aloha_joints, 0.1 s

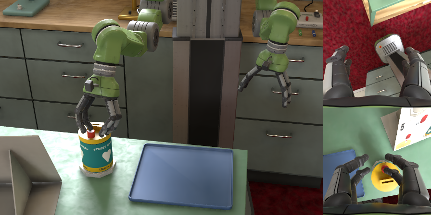R joints 13 -4 69 52 140 113 -125, 612 -339 167, 41 -16 -90, -29 -95 3, 36, tips 19 -26 146, 18 26 147, -18 23 143, -18 -26 146. L joints -1 -53 86 88 115 163 173, 355 159 137, 4 -14 -99, -49 -87 10, 126, tips 18 74 147, 18 -74 147, -18 -74 147, -18 74 147. Torso joints 749. Base. Camera 1657 -121 867, -86 -3 -52, -3 100 -1
[-0.023, -0.927, 1.494, 1.538, 2.013, 2.845, 3.019, 1.00, 0.018, 0.074, 0.147, 0.018, -0.074, 0.147, -0.018, -0.074, 0.147, -0.018, 0.074, 0.147, 0.235, -0.062, 1.209, 0.909, 2.438, 1.969, -2.176, 0.28, 0.019, -0.026, 0.146, 0.018, 0.026, 0.147, -0.018, 0.023, 0.143, -0.018, -0.026, 0.146, 0.749, 0.000, 0.000, 0.000]

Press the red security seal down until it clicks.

[-0.027, -0.925, 1.504, 1.524, 2.008, 2.849, 3.018, 1.00, 0.018, 0.074, 0.147, 0.018, -0.074, 0.147, -0.018, -0.074, 0.147, -0.018, 0.074, 0.147, 0.244, -0.063, 1.188, 0.909, 2.471, 1.955, -2.162, 0.28, 0.019, -0.026, 0.146, 0.018, 0.026, 0.147, -0.018, 0.030, 0.150, -0.018, -0.026, 0.146, 0.748, 0.000, 0.000, 0.000]
